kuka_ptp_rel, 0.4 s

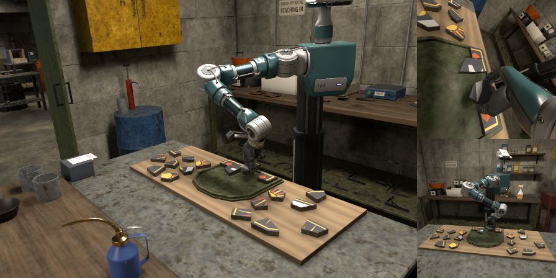R joints 67 80 -99 113 94 -94 -148, 266 -356 76, 0 1 -100, -100 -4 0, 58, tips 15 10 125, 24 84 125, 7 83 125, -10 43 55, -22 42 51. Torso joints 774. Base. Camera 1536 -539 636, -95 2 -32, 4 100 -6

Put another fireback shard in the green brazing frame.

PTP_REL {A1 3.21, A2 -1.93, A3 -4.44, A4 -0.11, A5 -1.71, A6 0.51, A7 -1.67}
GRIP(43.3)
